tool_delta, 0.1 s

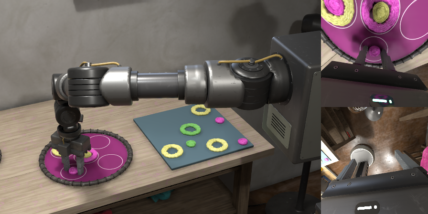R 708 683 1657, 0 100 0, 96 0 29, 110. L -271 993 1294, 0 100 0, 91 0 -42, 39. Camera 1010, 0 51 86, 100 1 0

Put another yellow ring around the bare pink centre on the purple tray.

R500500500500500500500 L500500496500500500500
